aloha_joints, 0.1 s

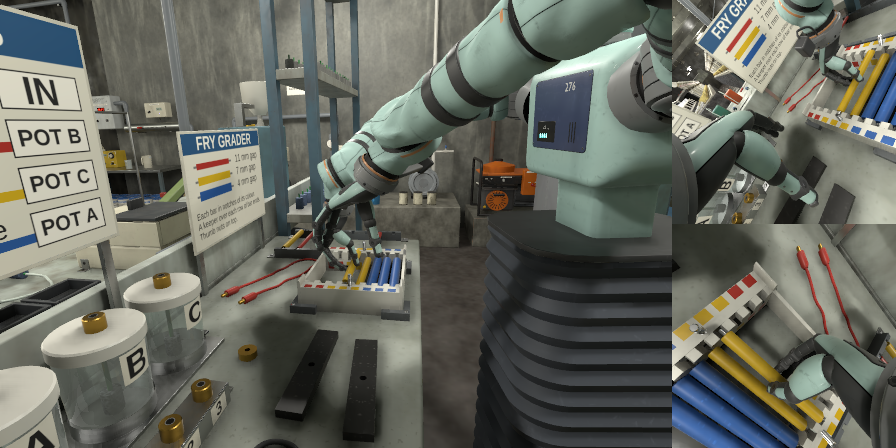R joints 83 24 -93 69 113 -80 96, 477 -21 932, -57 11 -81, 80 -17 -58, 12, tips 13 26 105, 18 50 106, 4 51 105. L joints 90 72 -100 117 -131 43 -138, 473 186 1045, 0 -1 -100, -88 48 0, 81, tips 13 10 103, 18 -89 104, 3 -90 105. Torso joints 349. Base. Camera 460 731 1229, 6 -96 -26, -100 -5 -4
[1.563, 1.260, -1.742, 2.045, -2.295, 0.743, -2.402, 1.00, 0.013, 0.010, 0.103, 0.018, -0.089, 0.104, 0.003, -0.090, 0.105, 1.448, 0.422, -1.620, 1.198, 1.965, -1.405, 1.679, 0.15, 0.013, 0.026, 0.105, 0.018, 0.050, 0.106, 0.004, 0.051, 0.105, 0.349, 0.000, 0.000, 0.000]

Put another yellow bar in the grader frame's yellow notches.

[1.563, 1.260, -1.742, 2.045, -2.295, 0.743, -2.402, 1.00, 0.013, 0.010, 0.103, 0.018, -0.089, 0.104, 0.003, -0.090, 0.105, 1.430, 0.410, -1.623, 1.181, 1.945, -1.390, 1.669, 0.00, 0.014, 0.033, 0.103, 0.017, 0.044, 0.104, 0.003, 0.050, 0.105, 0.349, 0.000, 0.000, 0.000]
